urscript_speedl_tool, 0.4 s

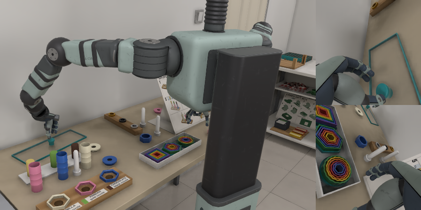R 214 588 1262, -1 100 0, -97 -1 23, 72, tips 13 -3 104, 20 81 105, 5 82 105, -9 33 55. L -417 620 1149, 1 100 0, -8 0 -100, 36, tips 13 -15 104, 20 -64 105, 5 -64 105, -8 -34 56. Base. Camera 681, 2 38 93, 100 -5 0

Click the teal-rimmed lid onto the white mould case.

speedl(in_tool([0.000, 0.000, 0.000, 0.00, 0.00, 0.00]), a=5) # right
rq_move(26) # right
set_thumb([0.000, 0.000, 0.000]) # right
set_index([0.000, 0.000, 0.000]) # right
set_middle([0.000, 0.000, 0.000]) # right
set_ring([0.000, 0.000, 0.000]) # right
speedl(in_tool([0.002, -0.004, 0.000, 0.00, 0.00, 0.00]), a=5) # left
rq_move(141) # left
set_thumb([0.000, 0.000, 0.000]) # left
set_index([0.000, 0.000, 0.000]) # left
set_middle([0.000, 0.000, 0.000]) # left
set_ring([0.000, 0.000, 0.000]) # left
set_base([0.000, 0.000, 0.000])
